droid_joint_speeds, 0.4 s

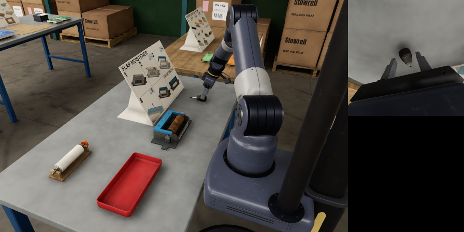R joints 65 62 65 21 48 -80, 358 -506 43, 29 1 -96, -2 100 0, 54. Torso joints 589. Base. Camera 47 678 684, 32 -78 -54, -92 -38 1

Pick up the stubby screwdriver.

[-0.02, 0.11, -0.04, 0.02, -0.07, -0.01, 0.51, 0.000, 0.000, 0.000, 0.000]
